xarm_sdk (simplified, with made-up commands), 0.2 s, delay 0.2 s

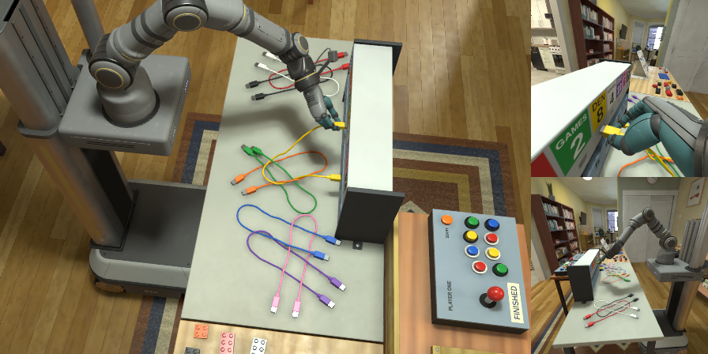R 581 -4 180, 66 -3 -75, -4 -100 0, 1, tips 12 30 103, 13 51 105, 6 38 54. Base. Camera 496 -831 1262, -6 51 -86, 99 12 0
arm.set_servo_cartesian([580.5, -3.9, 180.1, 179.8, -41.5, -2.3])
arm.set_gripper_position(16)
arm.move_thumb(12.0, 30.2, 103.4)
arm.move_index(13.0, 51.0, 104.9)
arm.move_middle(5.7, 37.7, 53.7)
base.move(0.0, 0.0, 0.0)

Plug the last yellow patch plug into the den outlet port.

arm.set_servo_cartesian([592.2, -0.8, 180.6, 179.7, -41.5, -8.6])
arm.set_gripper_position(0)
arm.move_thumb(18.3, 59.7, 87.0)
arm.move_index(20.2, 19.9, 87.9)
arm.move_middle(5.7, 37.7, 52.5)
